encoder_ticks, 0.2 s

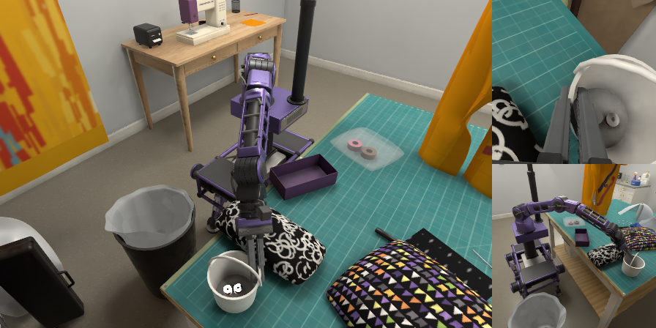R joints -39 66 -8 45 26 27 147, 698 517 79, 50 49 -71, 77 -64 10, 6. Torso joints 45. Camera 997 726 730, -59 -48 -65, -63 78 0
1610,2798,1957,2554,2347,2359,3718,6,45

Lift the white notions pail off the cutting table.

1605,2775,1941,2542,2342,2394,3735,0,45
